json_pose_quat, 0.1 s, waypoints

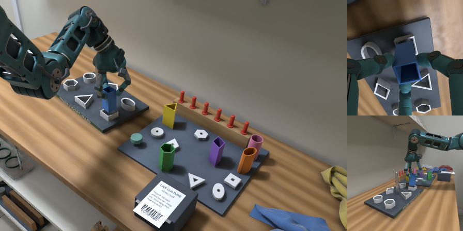R 542 145 120, -1 1 -100, -62 79 1, 35, tips 0 -26 151, 23 13 151, -22 12 151. Base. Camera -79 -485 711, 68 41 -61, 58 -81 10
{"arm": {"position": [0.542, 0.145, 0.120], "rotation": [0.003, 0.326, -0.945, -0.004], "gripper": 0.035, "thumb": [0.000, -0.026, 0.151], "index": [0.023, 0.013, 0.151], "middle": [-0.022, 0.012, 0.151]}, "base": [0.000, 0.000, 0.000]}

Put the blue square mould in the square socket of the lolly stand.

{"arm": {"position": [0.542, 0.146, 0.109], "rotation": [0.000, 0.326, -0.945, -0.004], "gripper": 0.020, "thumb": [0.000, -0.018, 0.148], "index": [0.012, 0.007, 0.147], "middle": [-0.013, 0.007, 0.148]}}
